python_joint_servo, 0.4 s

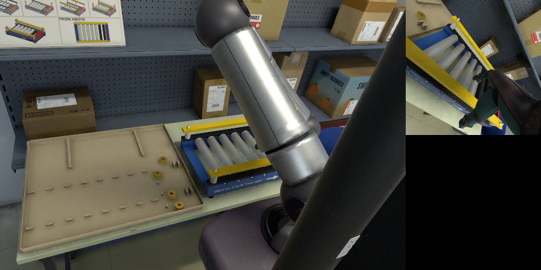R joints -21 51 -65 138 128 56 -141, 381 -186 126, 3 -25 -97, 100 1 3, 96, tips 15 -12 123, 24 104 125, 6 106 125, -10 40 66, -21 39 60. Torso joints 665. Base. Camera -157 358 710, 71 -38 -59, -39 -91 13
arm.servo_j([-0.360, 0.899, -1.126, 2.404, 2.236, 0.981, -2.469])
arm.gripper.move(0.096)
arm.move_thumb(0.015, -0.012, 0.123)
arm.move_index(0.024, 0.104, 0.125)
arm.move_middle(0.006, 0.106, 0.125)
arm.move_ring(-0.010, 0.040, 0.066)
arm.move_little(-0.021, 0.039, 0.060)
torso.move(0.665)
base.move(0.000, 0.000, 0.000)

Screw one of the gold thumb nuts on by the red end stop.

arm.servo_j([-0.452, 0.829, -1.159, 2.402, 2.179, 0.902, -2.399])
arm.gripper.move(0.081)
arm.move_thumb(0.015, 0.004, 0.125)
arm.move_index(0.023, 0.096, 0.126)
arm.move_middle(0.006, 0.098, 0.125)
arm.move_little(-0.021, 0.039, 0.059)
